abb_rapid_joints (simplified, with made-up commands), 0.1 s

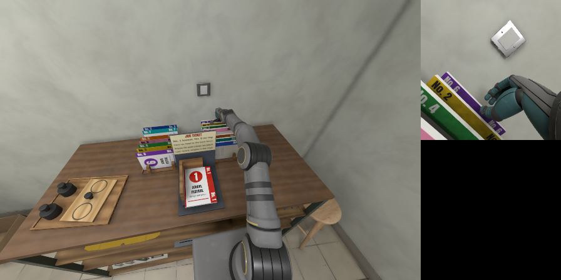R joints 13 56 17 50 -22 13 8, 777 -32 189, 44 -1 -90, 90 -1 44, 13, tips 13 26 104, 18 52 105, 4 52 105. Torso joints 576. Base. Camera 23 145 695, 73 -13 -67, -17 -99 0
MoveAbsJ [12.6,55.7,17.5,50.5,-21.9,12.7,7.5], v10, fine, tool0;
g_MoveTo 13.2;
Set_thumb [13.2,26.4,104.1];
Set_index [17.5,52.3,105.4];
Set_middle [3.5,52.2,105.2];
Set_torso [576.2];
Set_base [0.0,0.0,0.0];

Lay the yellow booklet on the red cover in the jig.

MoveAbsJ [12.7,56.5,18.1,49.2,-21.8,14.0,7.0], v60, fine, tool0;
Set_thumb [13.1,26.7,104.2];
Set_index [17.6,52.5,105.4];
Set_middle [3.5,53.0,105.6];
